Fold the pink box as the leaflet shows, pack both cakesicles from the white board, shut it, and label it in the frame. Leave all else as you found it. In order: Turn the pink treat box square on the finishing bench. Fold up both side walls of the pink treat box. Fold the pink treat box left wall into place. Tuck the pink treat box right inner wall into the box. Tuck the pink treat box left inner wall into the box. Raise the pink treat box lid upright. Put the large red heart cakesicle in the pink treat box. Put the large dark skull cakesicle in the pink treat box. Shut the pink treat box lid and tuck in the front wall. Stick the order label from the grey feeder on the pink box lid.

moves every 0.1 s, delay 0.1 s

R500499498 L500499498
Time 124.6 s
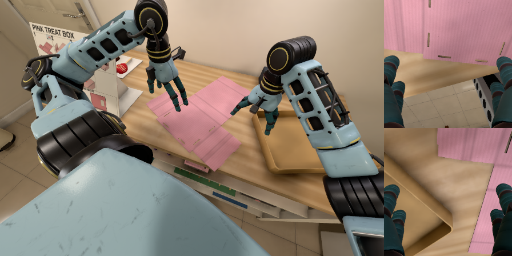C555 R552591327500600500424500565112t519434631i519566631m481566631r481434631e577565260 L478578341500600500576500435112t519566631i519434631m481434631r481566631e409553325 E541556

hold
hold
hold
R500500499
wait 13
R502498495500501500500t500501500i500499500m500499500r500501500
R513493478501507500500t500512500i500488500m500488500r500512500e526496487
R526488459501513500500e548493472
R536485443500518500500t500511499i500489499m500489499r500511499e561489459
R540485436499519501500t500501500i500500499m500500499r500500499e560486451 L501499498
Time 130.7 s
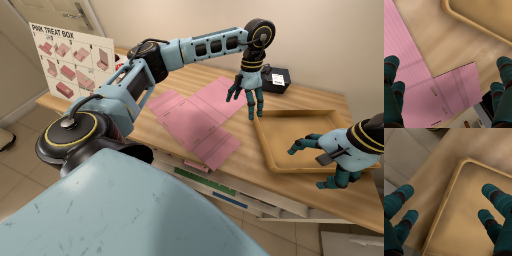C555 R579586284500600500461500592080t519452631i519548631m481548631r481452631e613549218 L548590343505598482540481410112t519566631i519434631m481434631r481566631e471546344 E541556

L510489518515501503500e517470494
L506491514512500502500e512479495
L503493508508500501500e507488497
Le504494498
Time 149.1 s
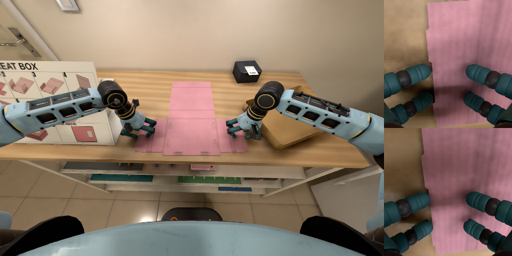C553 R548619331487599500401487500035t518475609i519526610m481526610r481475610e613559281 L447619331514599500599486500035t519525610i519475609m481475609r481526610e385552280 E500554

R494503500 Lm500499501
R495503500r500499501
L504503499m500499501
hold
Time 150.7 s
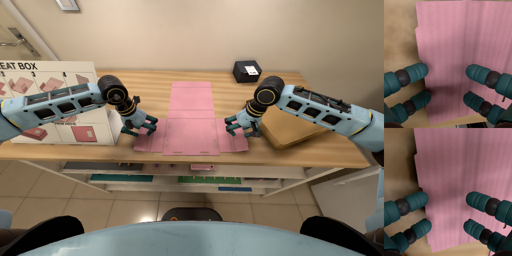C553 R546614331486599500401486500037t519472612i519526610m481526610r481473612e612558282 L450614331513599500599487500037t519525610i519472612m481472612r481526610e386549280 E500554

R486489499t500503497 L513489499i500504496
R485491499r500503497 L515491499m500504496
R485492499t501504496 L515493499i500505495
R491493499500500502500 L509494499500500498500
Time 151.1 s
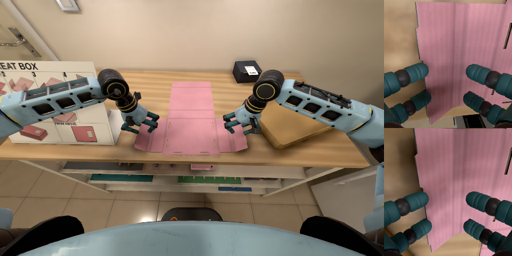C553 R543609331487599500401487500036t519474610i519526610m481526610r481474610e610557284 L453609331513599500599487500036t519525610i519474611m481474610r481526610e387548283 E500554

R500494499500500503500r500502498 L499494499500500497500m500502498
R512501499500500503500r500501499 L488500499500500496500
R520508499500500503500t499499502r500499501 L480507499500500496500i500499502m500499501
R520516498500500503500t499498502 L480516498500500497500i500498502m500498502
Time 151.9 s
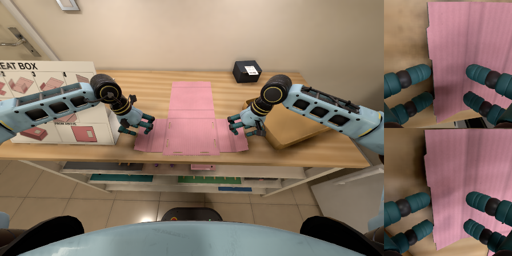C553 R549615331482598499402482500035t519475610i519526610m481526610r481475610e614559278 L447615331518598500598482500034t519525610i519475609m481475610r481526610e383551277 E500554

R491510499501501490500e487501517 L509510499501500511500
R490505499500500486500 L510505499501500514500
R492504499500500486500 L508503499501500514500
R495502500500500490500 L505501499500500510500
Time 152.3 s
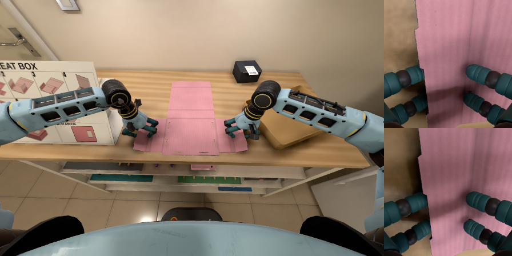C553 R546619331493600500400493500035t519474610i519526610m481526610r481474610e609559284 L449619331507600500600493500035t519525610i519474610m481474610r481526610e388551283 E500554

hold
R499501499500500498500i500501501
hold
Rm500502501 Lr500501501
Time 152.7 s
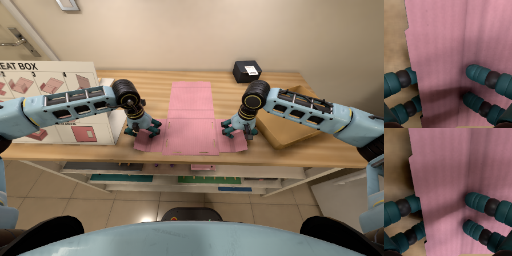C553 R546619331500600500400500500034t519474610i519525609m481524609r481474610e608560286 L450619331500600500600500500035t519525609i519474610m481474610r481525609e390551285 E500554

Ri500502502m500502502 Lt500501501
R498501499t500502499i500497499m500497499r500503499 L500501500t500498499i500503499m500503499r500497499
R495502498500500501500t500505498i500493497m500493497r500507497 L499502500500500499500t500495498i500507497m500507497r500493497
R494502498500500502500t500509495i500487493m500487493r500514493 L499502500500501497500t500491495i500514493m500514493r500487493
R494502498500500503500t500512492i500483489m500483489r500518488 L501502500t500488493i500518488m500518488r500483489
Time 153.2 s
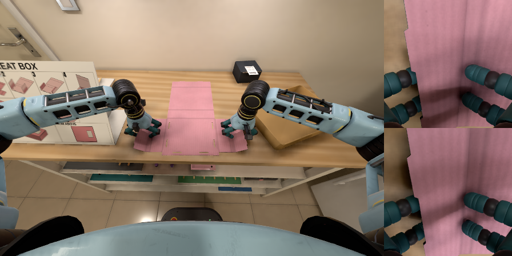C553 R545619331499600500400499500027t518477609i519520607m481520607r481478609e607560286 L450619331501600500600499500028t519522608i519478609m481478609r481521608e389551285 E500554

R495501499500500504500i500486491r500515490 L503501499500500497500i500515490m500515490r500486491
R496501499500500504500t500510494i500489495m500488495r500511493 L504501499500500497500t500490494i500511494m500511494r500488495
R496501499500500503500t500506497i500495500m500494500r500506498 L504501499500500497500t500492495i500505499m500505499r500491497
R497501499500500503500t500502499i500499503m500498503r500503500 L503502499501500497500t500495497i500501502m500502502r500494499
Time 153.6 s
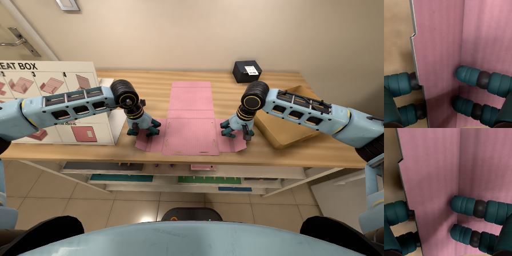C553 R543620331495600500400495501005t519487606i519508601m481509602r481487604e608560286 L451619331505600500600495500006t519513606i519491602m481491602r481511603e389552284 E500554

R496501499500500503500t500503497i500496500m500495499r500508495 L503502499501500497500t500496497i500502501m500503501r500493498
R495501499500500503500m500496499 L504502499501500497500t500498498i500503499m500503499r500495499
R495501499500500503500t500506495i500494497m500494497r500512491 L504501499500501497500t500496496i500508494m500508494r500493497
R494501499500499503500m500494497 L505501499500501497500i500509493m500509493r500493497
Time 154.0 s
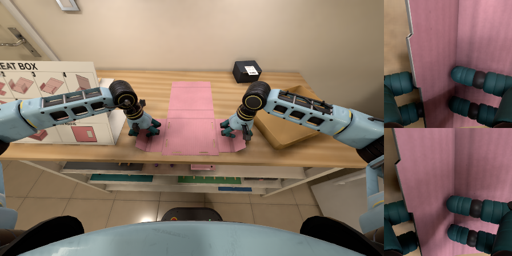C553 R542620331491600500400491501002t519487606i519506601m481506602r481488605e608561285 L452620331509600500600491500004t519510605i519490605m481490605r481508602e388552284 E500554

R494501499500499503500 L506501499500501497500
R494501499500499503500 L506501499500500497500i500507495r500493497
R495502499500500502500i500496499r500509494 Li500505497m500505497
Rm500496498
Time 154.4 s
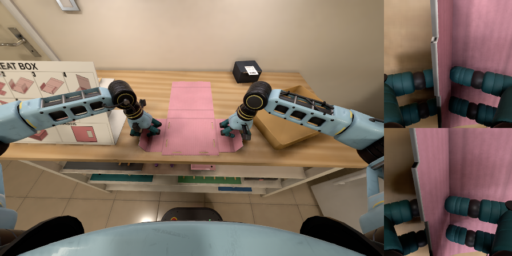C553 R540619331487599500401487501000t519490605i519504601m481504601r481490602e609561285 L454619331513599500599487500000t519509605i519493602m481493602r481507602e388553283 E500554

R497502499 L503501499501501499500i500504498r500494496
R497502499500499500500
L503501499500501500500
Ri500497498
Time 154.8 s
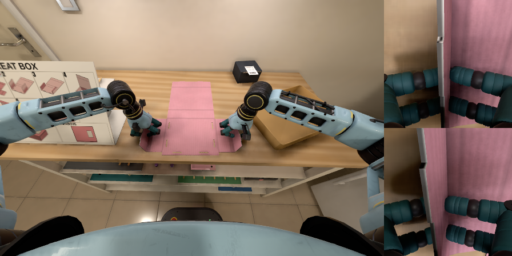C553 R540619331486599500401486501000t519489605i519504601m481504601r481490602e609561285 L454619331515599500599485500000t519509605i519493602m481493602r481507602e388553283 E500554

Rr500508496
Li500504498
Rm500496497 Lt500497496
R496502499 L504501499r500494495
R495501499500499500500 L505501499
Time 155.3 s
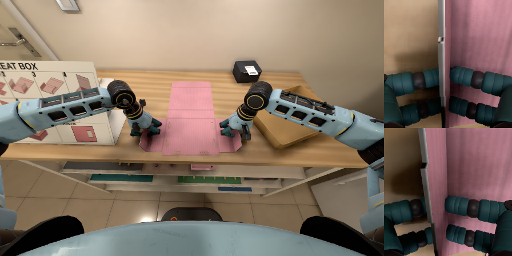C553 R540619331486599500401486501000t519489605i519504601m481504601r481490603e609561285 L454619331514599500599486500000t519508605i519493602m481493602r481507602e388553283 E500554

R494499499500500505500 L505498499501501495500
R495496499500500511500 L504496499500501489500i500504499m500504498
R495493499500499516500t500504496 L504492499500501484500
R495489499501499518500 L504489499500500482500r500493494
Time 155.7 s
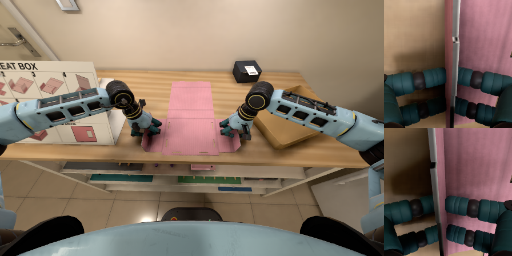C553 R539618331479598500402479501000t519489605i519504602m481504602r481490603e611561282 L455618331521598500598479500000t519508604i519493602m481493602r481507602e386553280 E500554

R494486499501499511500i500496497m500496496r500507497 L505485499500500490500r500493493e494495493
R492483499500500500500i500496496e497494506 L508483498500501500500
R489482499500499487500m500495495 L511482499500501513500
R486482499499499477500 L514483499500501523500r500493492
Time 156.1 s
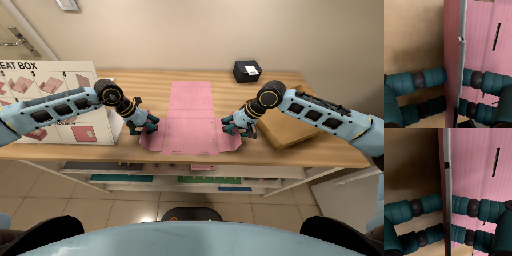C553 R538613331470595500405470501000t519489605i519504602m481504602r481490603e612559282 L456613331530595500595470500000t519508604i519492602m481492603r481507603e385550280 E500554

R484484500500499472500 L516484499501501528500i500504499
R482485500500500472500 L518485499501501529500t500499497i500506496m500506496r500494496
R481488500500500476500 L520488499501501524500
R479490500500500482500 L521490499501500518500
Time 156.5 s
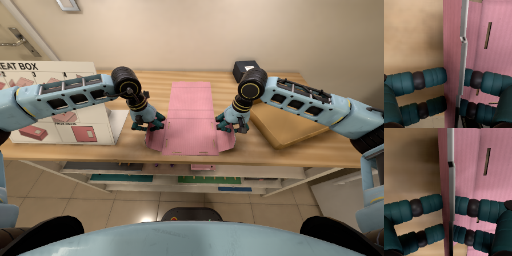C553 R534608331499600500400499501000t519489605i519504602m481504602r481490603e599556295 L460608331501600500600499500000t519508605i519492602m481492602r481507603e397545292 E500554

R479493500500499489500m500495494 L521493499500500511500i500505497r500494495
R481496500i500495495r500507498 L518497499500501505500m500505497
R497502500500499504500 L502502499500501496500
R516509499500500512500 L484509499500501488500m500505498
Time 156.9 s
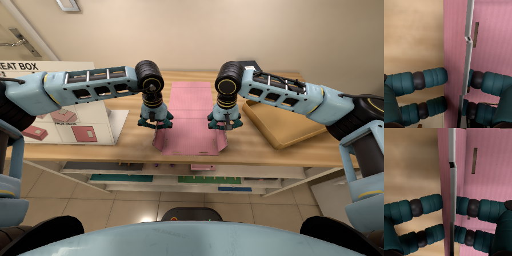C553 R528605331511599501401511501000t519489605i519504602m481504602r481490602e592555300 L465605331489599500599511500000t519508605i519493602m481493601r481507603e403543297 E500554

R529519499500500514500r500506499 L472519500500501486500
R530527499500500513500t500503497 L470526500500501487500i500504498
R524531499499499510500 L476530500500501490500
R516530499499499507500i500496496 L484530500500501493500
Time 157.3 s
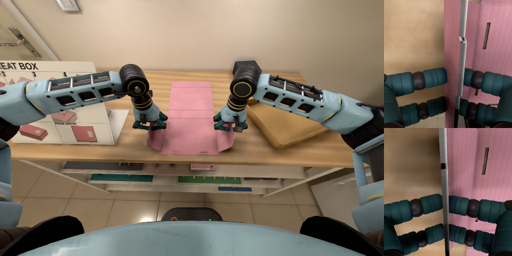C553 R537610331497600501400497501000t519489605i519504601m481504601r481490603e605559290 L457610332503600500600497500000t519508605i519493601m481493602r481507602e392548288 E500554

R505523499500499504500 L494522499500501496500
R497514500 L502513499t500498496
R491505500500499498500m500496496r500507498e493500507 L508505499500500502500
R488500500500499495500e486497514 L511501499501500506500
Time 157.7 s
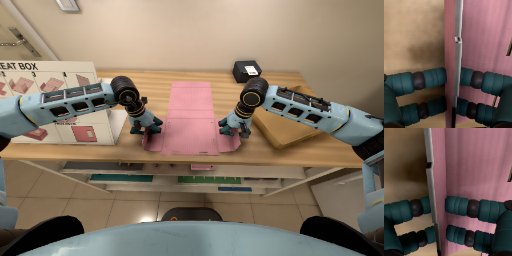C553 R539617331492600500400492501000t519489605i519504601m481504601r481490603e606561288 L455617331508600500600492500000t519508605i519492602m481492602r481507602e390550286 E500554

R487499499500499489500 L514500499500501511500t500498497i500506497m500506496
R486500499499499484500t500505495i500497498m500496497r500509494 L515501499500501516500
R484502499499499481500 L516502499500501519500
R483503500499499481500r500511493 L516503499501501520500i500508495
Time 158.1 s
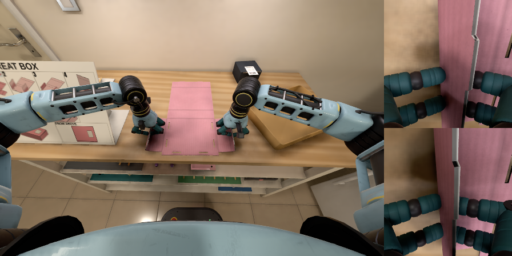C553 R537616331508600500400508501001t519486606i519504603m481504603r481487604e599559294 L457616332492600500600508500002t519508605i519489603m481489603r481507605e397549292 E500554

R485503500500500485500i500496496 L515503499501501515500i500509495m500509494r500493492
R489503500 L511502499
R491504499 L509503499500500503500m500508496
R492503499 L507502499r500493493
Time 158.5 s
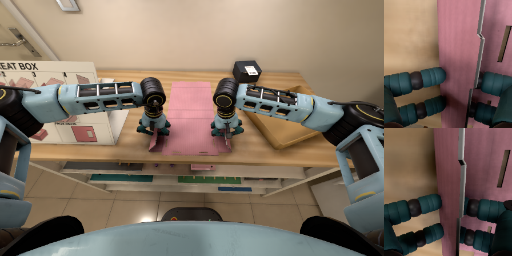C553 R534617331521598500402521501000t519487606i519504603m481504603r481488604e592559299 L460617331480598501598520500002t519508605i519490603m481490603r481507605e404548298 E500554

R494503499 L506502499
Lm500508495
L504501499
hold
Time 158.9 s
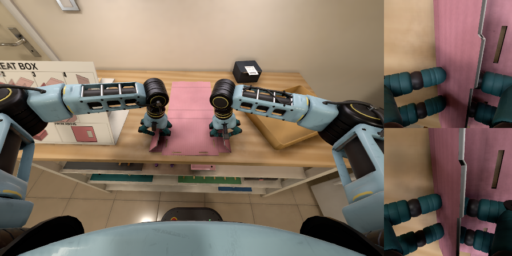C553 R533617331521598500402521501000t519487606i519504603m481505603r481488604e591559299 L461617331479598500598521500002t519508605i519490603m481490603r481507605e405549298 E500554

hold
hold
hold
Rm500495495
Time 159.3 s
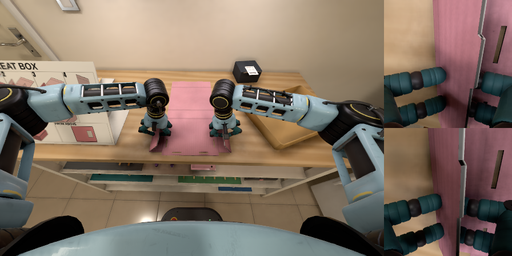C553 R533617331521598500402521501000t519487606i519504603m481505603r481488604e591559299 L461617331479598500598521500002t519508605i519490603m481490603r481507605e405549298 E500554

R500500499 L500499499
R503498499 L497498499
R506497499 L494497499
R507497499t500504497i500497497m500496497r500507496 L493497499t500498498i500505497m500506497r500495495
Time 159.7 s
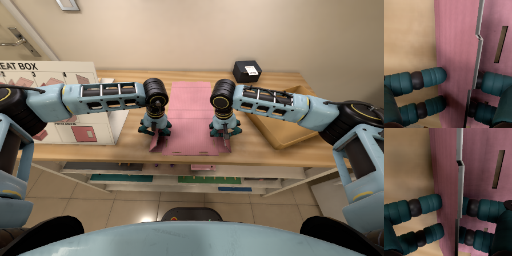C553 R534617331521598500402521501000t519489606i519504602m481504602r481489604e592559299 L460617331479598500598521500000t519508605i519492603m481491603r481507604e404548297 E500554

R505498499t500501499i500499499m500499499r500502499 L494498499t500500499i500501499m500501499r500498499
R503499499500499501500t500498500i500501500m500501500r500498500 L497498499499501499500t500502500i500498500m500498500r500502501
Rt500496500i500503500m500503500r500496500 Lt500504500i500496500m500496500r500504501
R501499499500500502500t500495500i500505500m500505500r500495500 Lt500505500i500494500m500494500r500505500
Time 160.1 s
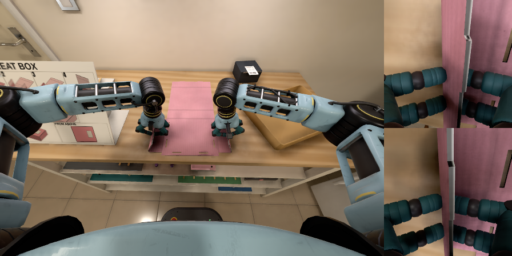C553 R535616330520598500402520500003t519486606i519505603m481506602r481487604e593559298 L458616331480598500598520499004t519510605i519490603m481490603r481509605e402548296 E500554

Rt500493501i500512504m500511504r500492503 L500500499500500499500t500507502i500491504m500491504r500509503
R500499499500500502500t500496502i500511505m500511505r500491505 L500500499500500498500t500506502i500489506m500489506r500508503
Rt500499502i500509505m500509505r500491506 L500499499t500505502i500489506m500493505r500507503
R500498499500500501500t500499501i500506503m500506503r500494503 L499498499500500498500t500504502i500495504m500497503r500505502
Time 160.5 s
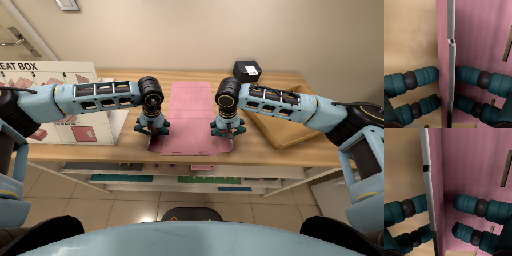C553 R535616330518598500402518501019t519480608i519515606m481515606r481480607e594559297 L458616331482598500598518499021t519517607i519481607m481481607r481516607e401548295 E500554

R500494499500500502500t500499501i500504502m500504502r500501501 L500494499501500498500i500500501
R500489499500500503500 L501489499501500498500r500502501
R499485499500500503500 L501485499500500497500i500502500
R499485499500500503500 L501484499
